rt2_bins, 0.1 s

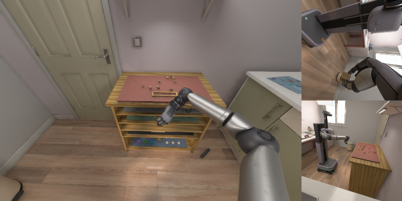R 500 -50 897, 24 52 -82, -91 42 0, 9, tips 13 23 105, 13 53 106, 5 36 61, -8 34 54. Base. Head 0 40. Camera 136 -2 1361, 76 0 -64, 0 -100 0

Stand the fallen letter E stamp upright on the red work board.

0 128 128 136 128 128 128 237 128 128 128 128 128 128 128 128 128 128 128 128 128 128 128 128 128
